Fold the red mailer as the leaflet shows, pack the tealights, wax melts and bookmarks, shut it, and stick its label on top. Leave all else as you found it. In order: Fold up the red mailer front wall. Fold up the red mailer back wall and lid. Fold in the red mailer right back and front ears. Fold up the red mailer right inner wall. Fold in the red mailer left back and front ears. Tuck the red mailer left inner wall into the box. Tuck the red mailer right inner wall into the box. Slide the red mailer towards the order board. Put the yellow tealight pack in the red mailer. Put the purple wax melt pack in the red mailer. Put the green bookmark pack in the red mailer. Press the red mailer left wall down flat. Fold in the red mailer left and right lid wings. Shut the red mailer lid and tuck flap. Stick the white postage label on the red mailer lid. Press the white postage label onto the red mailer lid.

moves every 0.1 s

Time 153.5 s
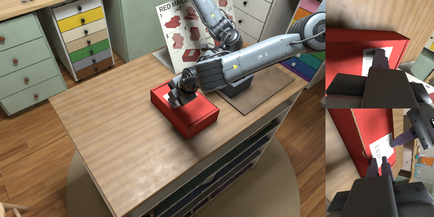C550 R532670421434556450455417467012e520596505 L510676405471588537448453572000e600594390

R504474530500500500540 L511491509
R497468531500500500540 L513496509
R492464528501501501540 L512505508
R489463527501501501540 L508508505
R490466524500501500540 L503505503
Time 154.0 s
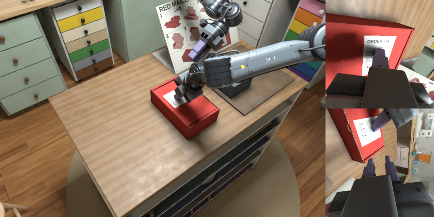C550 R530652437433556451455417467033e509575503 L516676409471588537448453572000e608600388

R493478514500501500534 L505496504
L511491508
L514496509
L512505509
L507509507
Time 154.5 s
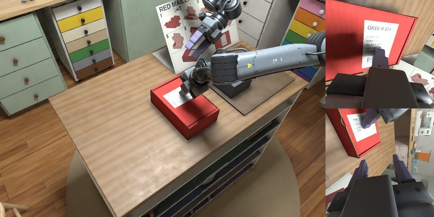C550 R529648440433556451455417467060e506569504 L521675413471588537448453572000e614604387

L503506503
L505496503
L511490507
L513496509
L512505509
